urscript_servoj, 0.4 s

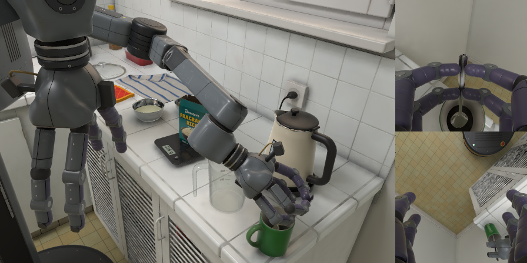R joints 91 84 -72 135 104 -103 -37, 465 -316 334, 0 0 -100, 0 100 0, 151, tips 22 -87 176, 22 87 176, -22 87 176, -22 -87 176. L joints 74 10 -87 65 -158 47 -19, 853 -132 134, 83 -18 -52, -19 -98 5, 5, tips 22 13 155, 22 -11 155, -22 -10 155, -22 12 156. Torso joints 784. Camera 670 -671 646, -9 85 -52, 99 12 2
servoj([1.5830, 1.4700, -1.2530, 2.3588, 1.8089, -1.7998, -0.6531]) # right
rq_move(0) # right
set_thumb([0.022, -0.087, 0.176]) # right
set_index([0.022, 0.087, 0.176]) # right
set_middle([-0.022, 0.087, 0.176]) # right
set_ring([-0.022, -0.087, 0.176]) # right
servoj([1.2832, 0.1728, -1.5229, 1.1341, -2.7496, 0.8235, -0.3300]) # left
rq_move(246) # left
set_thumb([0.022, 0.013, 0.155]) # left
set_index([0.022, -0.011, 0.155]) # left
set_middle([-0.022, -0.010, 0.155]) # left
set_ring([-0.022, 0.012, 0.156]) # left
set_torso([0.784])

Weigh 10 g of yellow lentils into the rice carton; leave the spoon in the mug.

servoj([1.5827, 1.4688, -1.2534, 2.3576, 1.8083, -1.7999, -0.6532]) # right
servoj([1.2803, 0.1713, -1.5232, 1.1246, -2.7495, 0.8156, -0.3328]) # left
rq_move(242) # left
set_thumb([0.022, 0.015, 0.155]) # left
set_index([0.022, -0.013, 0.155]) # left
set_middle([-0.022, -0.012, 0.156]) # left
set_ring([-0.022, 0.013, 0.156]) # left
